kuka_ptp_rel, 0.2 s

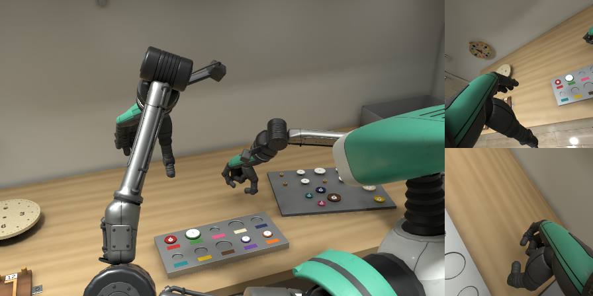R joints 106 30 -85 84 -114 67 -136, 662 -51 898, 0 1 -100, 97 25 0, 19, tips 17 23 106, 17 70 107, 6 43 75, -10 40 66, -21 39 59. L joints 121 59 -49 102 84 -115 38, 467 284 1185, 0 0 -100, -100 0 0, 96, tips 15 12 123, 21 -106 124, 4 -106 125, -13 -107 122, -28 -104 102. Torso joints 147. Base. Camera -242 613 1578, 75 -50 -44, -57 -82 -3

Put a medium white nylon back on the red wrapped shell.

R: PTP_REL {A1 -0.59, A2 5.91, A3 0.56, A4 1.64, A5 1.06, A6 -1.26, A7 -3.37}
